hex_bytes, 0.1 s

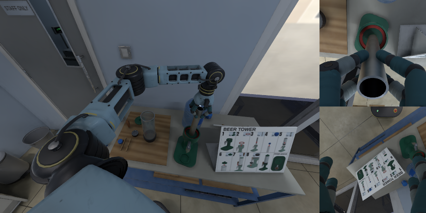R 349 98 23, 0 100 0, -75 0 66, 112, tips 19 -66 131, 19 66 131, -19 66 131, -19 -66 131. L 200 402 382, 0 100 0, 100 0 -5, 9, tips 19 12 130, 19 -13 130, -19 -13 130, -19 14 131. Base. Head 41 42. Camera 751, 0 68 74, 100 0 0

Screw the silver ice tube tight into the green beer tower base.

8017FC8008008008000008008008008008008008008008008008008007FF8008058047FEA56FFF8008008008008008008008008008007EE7F8800800800800800
